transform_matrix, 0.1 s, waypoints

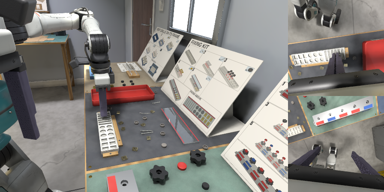R 341 -150 213, 0 0 -100, 0 -100 0, 128. L 325 283 34, 0 0 -100, -43 90 0, 2. Base. Camera 567 -304 412, -13 89 -44, 99 16 3
right matrix: 1.000 0.000 0.000 0.341 0.000 -1.000 0.002 -0.150 0.000 -0.002 -1.000 0.213; gripper: 0.128
left matrix: -0.901 -0.434 -0.001 0.325 -0.434 0.901 -0.003 0.283 0.002 -0.002 -1.000 0.034; gripper: 0.002
base: 0.000 0.000 0.000

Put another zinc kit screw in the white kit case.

right matrix: 1.000 0.000 0.001 0.342 0.000 -1.000 0.002 -0.149 0.001 -0.002 -1.000 0.213
left matrix: -0.900 -0.436 -0.005 0.325 -0.436 0.900 -0.002 0.283 0.005 0.001 -1.000 0.034; gripper: 0.000
base: -0.001 0.000 0.000
